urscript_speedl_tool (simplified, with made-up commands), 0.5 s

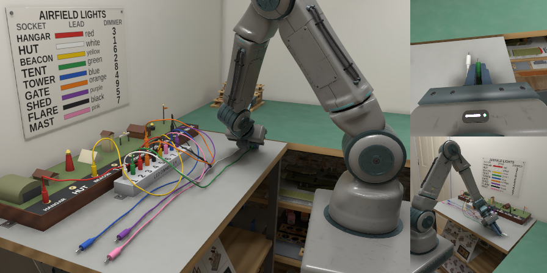R 154 409 1164, 34 62 71, 90 -1 -43, 11. Base. Camera 426, 0 31 95, 100 0 0

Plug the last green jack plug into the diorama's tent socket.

speedl(in_tool([0.121, -0.052, -0.162, -0.08, -0.44, 0.07]), a=5)
rq_move(255)
set_base([0.000, 0.000, 0.000])
